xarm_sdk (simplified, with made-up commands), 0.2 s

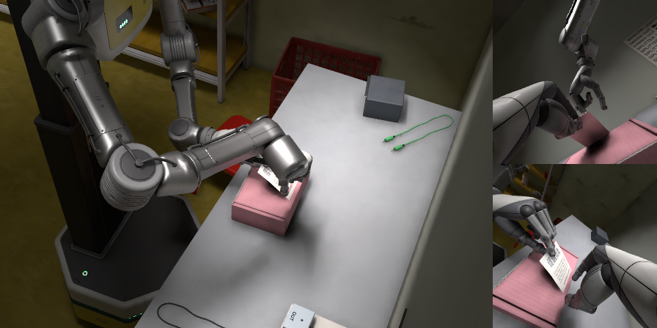R 596 -127 981, 0 -2 -100, 7 100 -2, 16, tips 15 28 134, 17 73 136, 7 47 81, -11 44 72. L 514 -86 981, 88 0 -48, -48 0 -88, 0, tips 18 -46 133, 18 -58 135, 7 -48 68, -11 -47 60. Base. Camera 810 -1095 2152, -21 63 -74, 93 35 3
right.set_servo_cartesian([596.3, -126.5, 981.1, -179.0, -0.1, 175.9])
right.set_gripper_position(134)
right.move_thumb(14.8, 27.6, 134.1)
right.move_index(16.6, 73.5, 135.6)
right.move_middle(7.2, 46.8, 80.5)
right.move_ring(-11.0, 43.8, 71.6)
left.set_servo_cartesian([513.9, -86.5, 981.3, -118.9, 0.1, -90.2])
left.set_gripper_position(0)
left.move_thumb(17.9, -46.0, 133.3)
left.move_index(17.8, -57.6, 134.5)
left.move_middle(7.4, -48.4, 67.6)
left.move_ring(-10.8, -47.0, 60.2)
base.move(0.0, 0.0, 0.0)

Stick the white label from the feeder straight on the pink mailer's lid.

right.set_servo_cartesian([595.3, -118.6, 976.1, -179.0, -0.2, 176.4])
right.move_thumb(15.4, 27.6, 134.1)
right.move_index(16.4, 74.3, 136.2)
right.move_ring(-11.0, 43.8, 71.9)
left.set_servo_cartesian([505.8, -86.5, 965.4, -119.0, 0.1, -90.3])
left.move_thumb(16.9, -57.0, 129.3)
left.move_index(19.4, -46.4, 130.2)
left.move_middle(7.3, -48.3, 67.4)
left.move_ring(-10.8, -47.1, 60.2)
